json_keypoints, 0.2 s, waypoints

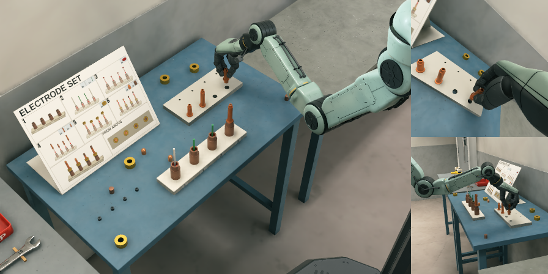R 654 -342 102, 1 0 -100, 95 -32 1, 3, tips 19 46 148, 31 70 150, 7 66 149, -14 51 68. Base. Camera 103 1056 1402, 28 -62 -74, -91 -41 0
{"arm": {"points": [652.8, -341.8, 222.0, 642.7, -338.5, 101.9, 664.5, -346.0, 102.0], "thumb": [18.6, 46.1, 147.9], "index": [31.1, 70.3, 150.1], "middle": [7.5, 66.1, 148.6], "ring": [-13.7, 50.6, 68.2]}, "base": [0.0, 0.0, 0.000]}

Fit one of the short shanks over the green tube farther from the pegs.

{"arm": {"points": [647.0, -313.0, 244.1, 637.9, -309.7, 124.1, 656.8, -316.2, 124.1], "thumb": [21.0, 61.9, 142.3], "index": [29.2, 58.3, 146.1], "middle": [7.4, 61.5, 146.7], "ring": [-13.7, 51.5, 67.4]}}
